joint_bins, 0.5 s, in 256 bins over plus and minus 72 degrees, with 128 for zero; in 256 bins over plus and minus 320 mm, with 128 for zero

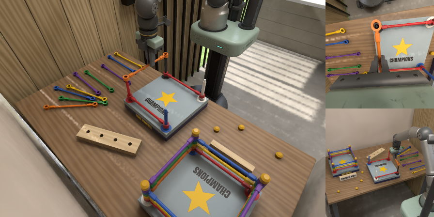R joints -1 30 3 100 -3 50 9, 562 26 175, 0 -1 -100, 6 100 -1, 8. Torso joints 505. Base. Camera 1035 531 654, -49 -46 -74, -67 74 -2

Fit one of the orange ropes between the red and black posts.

128 131 128 129 128 124 127 0 128 128 128 128
